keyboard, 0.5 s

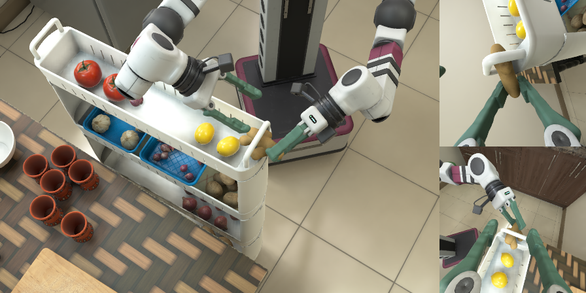R 4 850 473, 74 65 -17, -33 13 -94, 56. L 64 966 435, -77 45 -45, 30 88 37, 17. Camera 1985, -5 90 42, 100 5 0

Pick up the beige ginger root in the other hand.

R> r2 s1 i1 e1 l1 z12 L> d9 s6 k1 j2 x16
